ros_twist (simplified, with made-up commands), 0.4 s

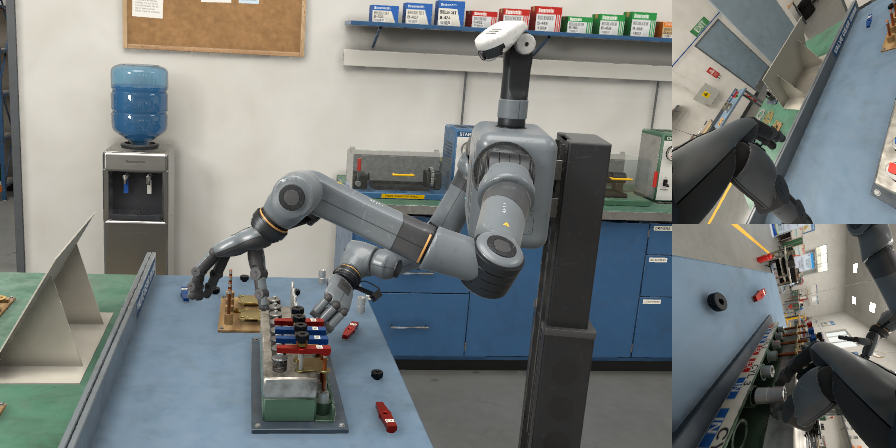R 443 195 84, 60 30 -74, -24 95 19, 8, tips 17 28 124, 25 60 125, 6 45 63, -14 43 57. L 542 540 269, 5 16 -99, -96 26 -1, 96, tips 17 13 122, 29 -106 123, 6 -107 125, -18 -107 121. Base. Camera 222 1826 719, 11 -97 -23, -99 -13 5

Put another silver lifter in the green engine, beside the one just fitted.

right_twist: {linear: {x: 0.001, y: 0.001, z: -0.035}, angular: {x: 0.00, y: 0.01, z: 0.00}}
right_gripper: {position: 0.000}
right_thumb: {thumb_x: 0.000, thumb_y: 0.000, thumb_z: 0.000}
right_index: {index_x: 0.000, index_y: 0.000, index_z: 0.000}
right_middle: {middle_x: 0.000, middle_y: 0.000, middle_z: 0.000}
right_ring: {ring_x: 0.000, ring_y: 0.000, ring_z: 0.000}
left_twist: {linear: {x: 0.000, y: 0.000, z: 0.000}, angular: {x: 0.00, y: 0.00, z: 0.00}}
left_gripper: {position: 0.096}
left_thumb: {thumb_x: 0.000, thumb_y: 0.000, thumb_z: 0.000}
left_index: {index_x: 0.000, index_y: 0.000, index_z: 0.000}
left_middle: {middle_x: 0.000, middle_y: 0.000, middle_z: 0.000}
left_ring: {ring_x: 0.000, ring_y: 0.000, ring_z: 0.000}
cmd_vel: {linear: {x: 0.000, y: 0.000}, angular: {z: 0.000}}
